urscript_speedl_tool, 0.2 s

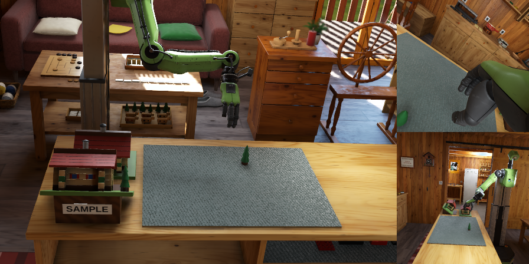R 185 830 1589, -1 100 -8, 4 -8 -100, 42, tips 15 18 124, 24 75 126, 6 76 125, -10 41 66. Base. Camera 1036, 4 49 87, 100 -8 0

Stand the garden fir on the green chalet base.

speedl(in_tool([0.000, 0.000, 0.000, 0.00, 0.00, 0.00]), a=5)
rq_move(144)
set_thumb([0.000, 0.000, 0.000])
set_index([0.000, 0.000, 0.000])
set_middle([0.000, 0.000, 0.000])
set_ring([0.000, 0.000, 0.000])
set_base([0.159, 0.000, 0.01])
